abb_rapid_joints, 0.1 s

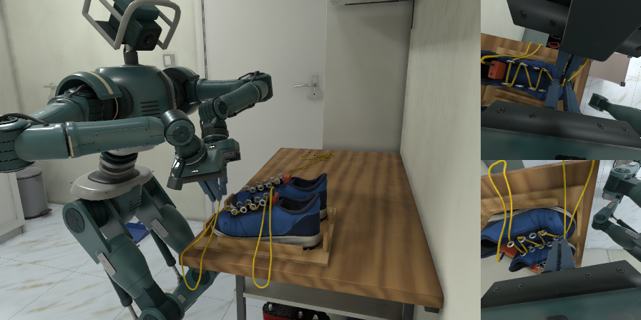R joints 76 72 -78 120 -79 64 123, 404 -206 123, 12 49 -86, -97 -14 -22, 4. L joints 94 0 -97 97 -108 60 19, 399 -175 123, 26 -42 -87, -97 -14 -21, 10. Torso joints 309. Base. Camera 795 -931 435, -39 88 -27, 92 40 -3
T_ROB_R: MoveAbsJ [76.2,71.9,-78.5,120.3,-79.4,64.3,123.3], vmax, fine, tool0;
T_ROB_R: g_MoveTo 4.1;
T_ROB_L: MoveAbsJ [93.6,0.3,-97.0,97.2,-107.6,59.9,18.6], vmax, fine, tool0;
T_ROB_L: g_MoveTo 10.1;
Set_torso [308.5];
Set_base [0.0,0.0,0.0];

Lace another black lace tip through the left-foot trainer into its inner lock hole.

T_ROB_R: g_MoveTo 0.1;
T_ROB_L: MoveAbsJ [93.6,0.9,-97.1,97.8,-107.8,59.9,18.7], vmax, fine, tool0;
T_ROB_L: g_MoveTo 18.1;
Set_base [0.0,0.1,0.0];
